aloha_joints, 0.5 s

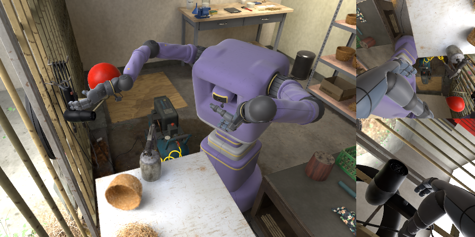R joints 124 23 -123 63 27 -49 14, 821 -311 367, 56 -82 -12, 82 57 0, 83, tips 17 -10 104, 26 91 107, 7 91 107. L joints 123 40 -87 57 146 -107 140, 574 216 427, -3 -98 -17, 44 -17 88, 83, tips 17 11 104, 26 -91 107, 7 -91 107. Torso joints 223. Camera 1132 566 923, -56 -54 -62, -70 72 0
[2.139, 0.693, -1.524, 1.003, 2.549, -1.867, 2.450, 1.00, 0.017, 0.011, 0.104, 0.026, -0.091, 0.107, 0.007, -0.091, 0.107, 2.156, 0.398, -2.140, 1.096, 0.471, -0.864, 0.242, 1.00, 0.017, -0.010, 0.104, 0.026, 0.091, 0.107, 0.007, 0.091, 0.107, 0.223]

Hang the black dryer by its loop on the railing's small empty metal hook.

[2.136, 0.693, -1.525, 1.002, 2.548, -1.866, 2.448, 1.00, 0.017, 0.011, 0.105, 0.026, -0.092, 0.107, 0.007, -0.092, 0.107, 2.218, 0.368, -2.113, 1.341, 0.484, -1.109, 0.300, 1.00, 0.017, -0.012, 0.104, 0.026, 0.091, 0.107, 0.007, 0.091, 0.107, 0.224]
